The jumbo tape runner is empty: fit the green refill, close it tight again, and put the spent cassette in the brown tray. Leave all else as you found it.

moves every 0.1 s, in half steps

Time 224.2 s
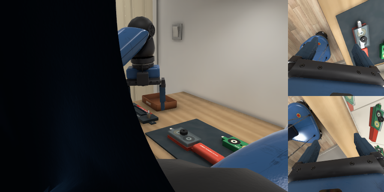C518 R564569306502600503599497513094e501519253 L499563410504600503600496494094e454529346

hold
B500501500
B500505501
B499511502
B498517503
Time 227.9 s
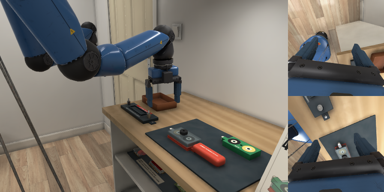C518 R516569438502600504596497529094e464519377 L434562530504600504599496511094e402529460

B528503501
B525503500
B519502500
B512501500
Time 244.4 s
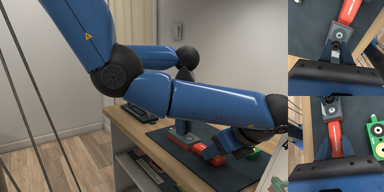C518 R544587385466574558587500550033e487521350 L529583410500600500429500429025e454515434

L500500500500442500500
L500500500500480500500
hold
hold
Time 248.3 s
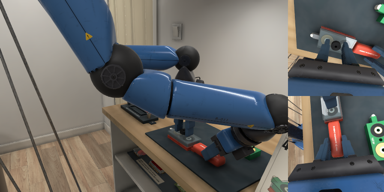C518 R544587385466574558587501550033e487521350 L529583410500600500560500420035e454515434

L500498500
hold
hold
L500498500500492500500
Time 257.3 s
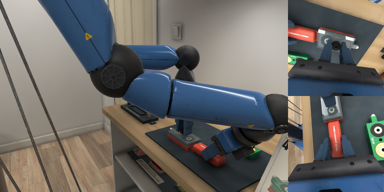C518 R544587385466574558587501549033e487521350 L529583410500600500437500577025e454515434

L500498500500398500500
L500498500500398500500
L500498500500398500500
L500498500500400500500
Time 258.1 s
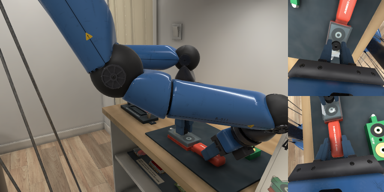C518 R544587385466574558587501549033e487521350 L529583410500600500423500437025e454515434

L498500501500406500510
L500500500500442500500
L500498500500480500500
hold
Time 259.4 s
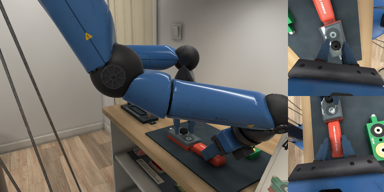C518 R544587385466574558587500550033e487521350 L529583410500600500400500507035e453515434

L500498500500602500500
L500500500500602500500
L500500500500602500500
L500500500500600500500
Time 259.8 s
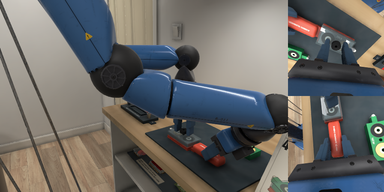C518 R544587385466574558587500550033e487521350 L529583410500600500435500576035e454515434

L498500501500602500500
L498500501500602500500
L500498500502602499500
L500498500502602499500
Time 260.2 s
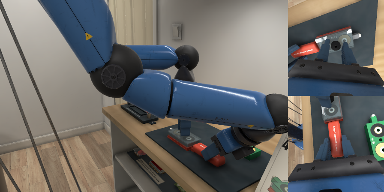C518 R544587385466574558587500550033e487521350 L529583410501600500507500600035e453515434

L500500500501602502500
L500500500501602502500
L500500500500602500500
L500500500500600500500
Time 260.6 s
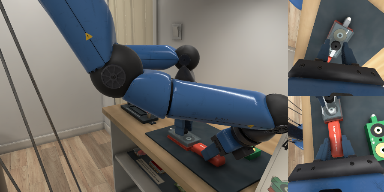C518 R544587385466574558587500550033e487521350 L529583410500600500576500565035e453515434

L500498500500600500500
L500498500500602500500
L500500500500602500500
L500500500500602500500
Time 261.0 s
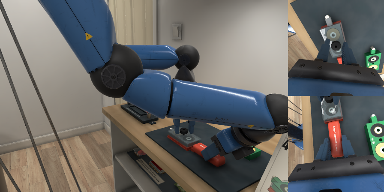C518 R544587385466574558587500550033e487521350 L529583410500600500600500493035e454515434

L500500500500602500500
L500500500500602500500
L500500500500596500500
L500498500500558500500
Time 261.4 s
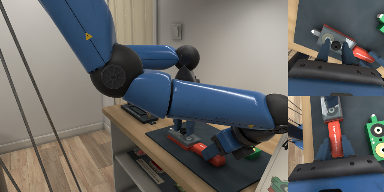C518 R544587385466574558587500550033e487521350 L529583410500600500567500426035e454515434

hold
L500500500500502500500
L500500500500500500465
hold
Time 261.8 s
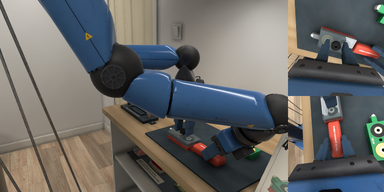C518 R544587385466574558587500550033e487521350 L529583410500600500561500420035e454515434

hold
hold
hold
hold
L498500501500494500500
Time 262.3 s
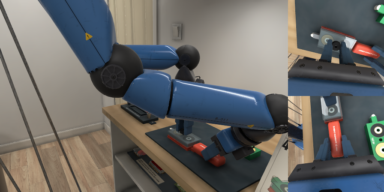C518 R544587385466574558587500550033e487521350 L529583410500600500561500421023e454515434

L498500501500456500500
L500500500500418500500
L499500498500402500500
L499500498500398500500
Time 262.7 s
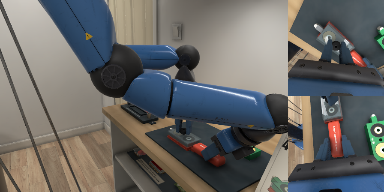C518 R544587385466574558587500550033e487521350 L529583410500600500592500461023e454515434

L500500500500398500500
L500500500500398500500
L500500500500398500500
L500500500500398500500
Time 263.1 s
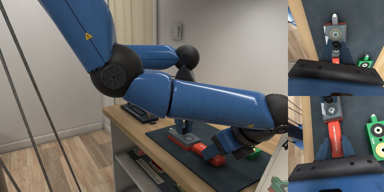C518 R544587385466574558587500550033e487521350 L529583410500600500593500538023e453515434

L500500500500398500500
L500500500500398500500
L502500499500398500500
L502500499500398500500
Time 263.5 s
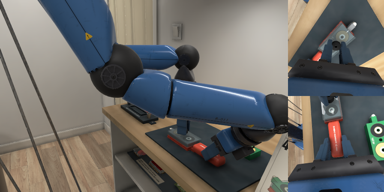C518 R544587385466574558587501550033e487521350 L529583410500600500538500592023e453515434

L502500499500398500500
L500500500500398500500
L500500500500398500500
L500500500500398500500
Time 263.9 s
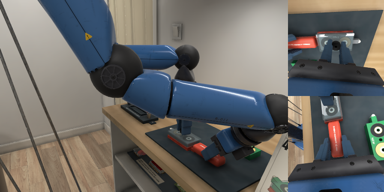C518 R544587385466574558587500549033e487521350 L529583410500600500471500596023e453515434

L500500500500398500500
L500500500500398500500
L501500502500398500500
L501500502500398500500
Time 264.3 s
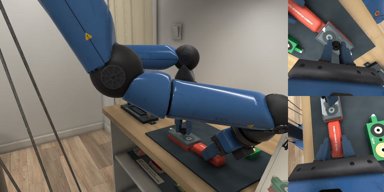C518 R544587385466574558587500549033e486521350 L529583410500600500408500539023e454515434

L501500502500398500500
L501500502500398500500
L501500502500398500500
L498500501500398500500
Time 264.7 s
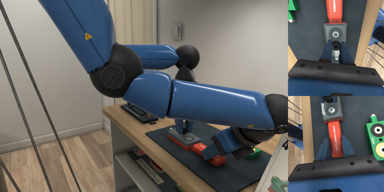C518 R544587385466574558587500549033e486521350 L529583410500600500408500462023e454515434

L498500501502398499500
L500498500502406499500
L500494500500442500500
L498488501
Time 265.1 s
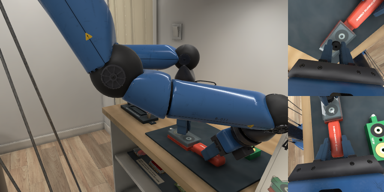C518 R544587385466574558587500550033e487521350 L529582410500600500449500414023e453515434

L498490501
L500496500500500500500
hold
hold
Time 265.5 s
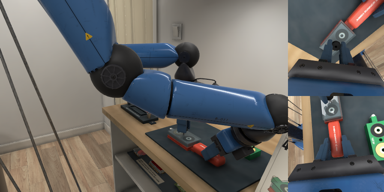C518 R544587385466574558587500550033e487521350 L529581410500600500450500414023e453515434

L498492516500508500500
L495486538500516500500
L494492569500528500500
L492502591500540500500
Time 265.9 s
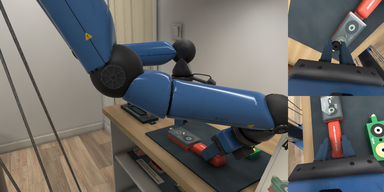C518 R544587385466574558587500550033e487521350 L528579421501600500436500423023e451517438

L491508598500544500500
L491516587501542502500
L494534556503536501500
L499548524502528499500
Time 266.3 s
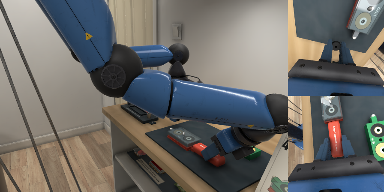C518 R544587385466574558587500550033e487521350 L527583436500600500418500443023e448520445

L499542509500516500500
L501526502500508500517
L502512499
hold
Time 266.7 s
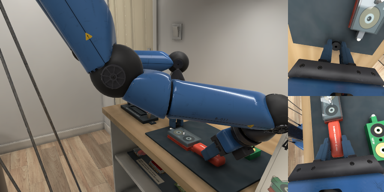C518 R544587385466574558587500550033e487521350 L527590437500600500413500451031e449519445

hold
hold
L497500499
hold
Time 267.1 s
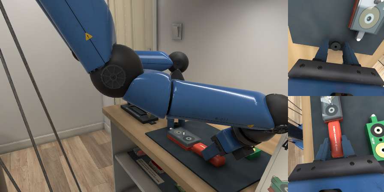C518 R544587385466574558587500550033e487521350 L527590437500600500413500451040e448519445

hold
hold
L502480499
L502462495497500499532
L503460480489500494500
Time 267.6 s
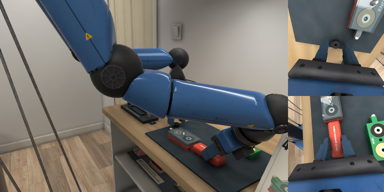C518 R544587385466574558587500550033e487521350 L527586437501600499413500450040e448520445

L503468463478500487500
L505478447469500482500
L507484435463500478500
L508486431459500477500
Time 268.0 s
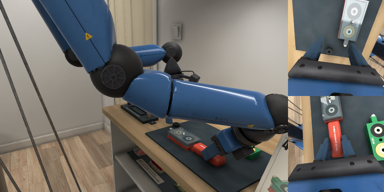C518 R544587385466574558587500550033e487521350 L528581426514597478413501450072e441523446

L508484431459500477500
L509484434462500478500
L507486441465500481500
L506488459475500486500
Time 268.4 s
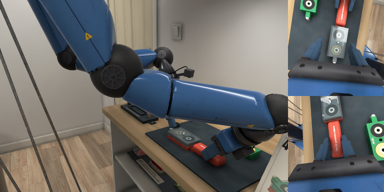C518 R544587385466574558587500550033e487521350 L530577411528583452413500450072e434525447

L503492475484500491500
L501498487492500495500
hold
hold
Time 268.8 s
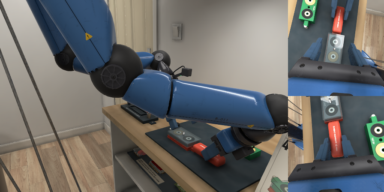C518 R544587385466574558587500550033e487521350 L530576408531578446413500450072e432526447

hold
L500524500500500500496
L500546500
L500542500
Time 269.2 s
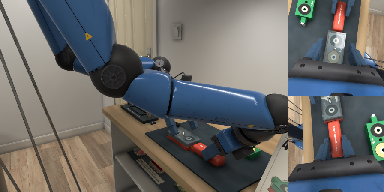C518 R544587385466574558587500550033e487521350 L530582408531578446413500450068e433526447

L500528500
L498516501
hold
hold
R498500501500500500531 L500500500500500500460
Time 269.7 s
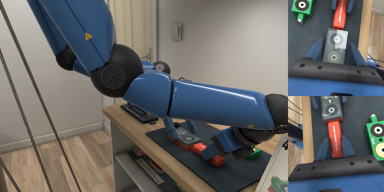C518 R544587385466574558587500550033e487521350 L530586408531578446413500450068e434526447

L500500500500500500460
L500498500500500500460
hold
L498500501500500500460
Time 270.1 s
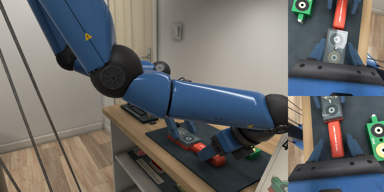C518 R543587385466574558587500550064e486521350 L530586408531578446413500450056e434526447

L500500500500500500490
L500500500500500500490
L500500500500500500490
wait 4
R500492500 L500492500
R500482500 L500480500
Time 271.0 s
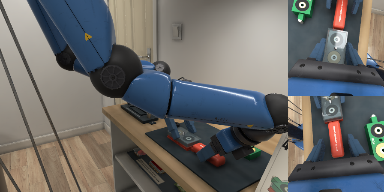C518 R543587385466574558587500550064e486521350 L530585408531578446413500450056e433526447

R499474498 L500468500
R500468500 L497462503
R497466503 L484466519
R495470508 L468472540
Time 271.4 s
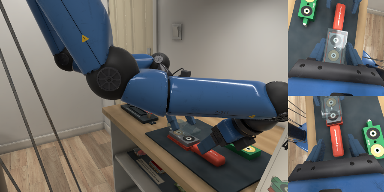C518 R543580385466574558587500549064e484522350 L529578410531578446413501450056e431527447

R487478522499500498500 L455482560
R478486537 L446492572
R470492550497500499500 L443496575
R467498558497500499500 L443496575
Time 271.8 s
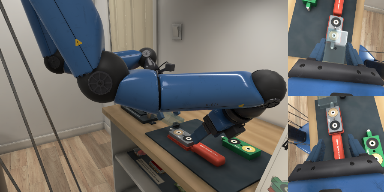C518 R539577392467575557587500549064e479524352 L518575425531578446413501450056e420529450

R463500559497500499500 L446498570
R465500559497500499500 L450498564
R466500556497500497500 L464498546
R469500553 L479500529
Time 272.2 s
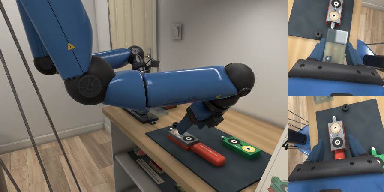C518 R532577404468577555587500550064e472527355 L508574437532578446413501450056e411530451

R478500538 L491500514
R487500522500500500500
R494500511
hold
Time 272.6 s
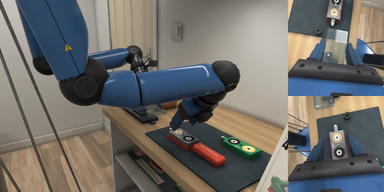C518 R528577412469578554587500550064e470527357 L506574440531578446413500450056e411530451

R500500500500500500500
hold
R500502500500500500496
R500522500
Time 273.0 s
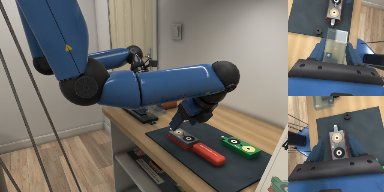C518 R528577412469578554587500550064e470527357 L506574440531578446413500450056e411530451

R503542501
R503540501497500499500
R500528500
R497514499
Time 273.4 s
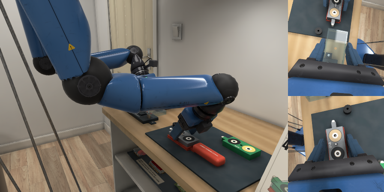C518 R528586412469578554587500550060e471527357 L506574440531578446413500450056e411530451

hold
R500500500
R500500500500500500460
R500500500500500500460
R500500500500500500460
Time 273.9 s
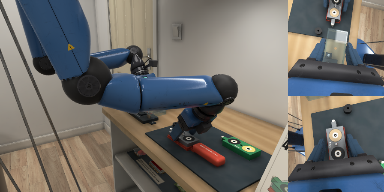C518 R528586412469579554587500550060e471527357 L506574440531578446413500450056e411530451

hold
hold
R500498500500500500460
R500498500500500500490
R500498500502500499490
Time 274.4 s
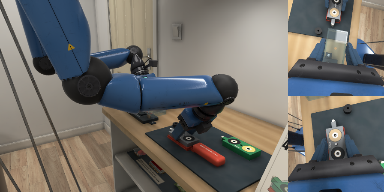C518 R528586412469579554587500550047e471527357 L506574440531578446413500450056e411530451

R500500500500500500490
hold
hold
hold
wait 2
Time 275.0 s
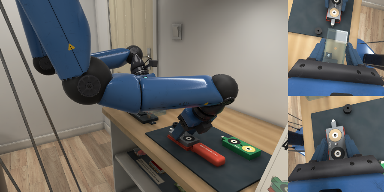C518 R528586412469579554587500550047e471527357 L506574440531578446413500450056e411530451

R500488500
R500478500
R500466500
R501456502
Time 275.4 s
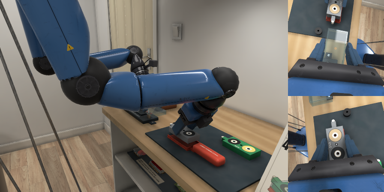C518 R528580412469579554587500549047e470527357 L506574440531578446413500450056e411530451

R516460513
R536472527
R561486541
R575502550
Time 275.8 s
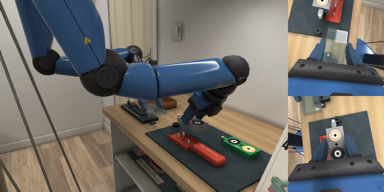C518 R538575419469578554587501550047e479524361 L506574440531578446413501450056e411530451

R564520544
R544534530
R522536513
R505530502
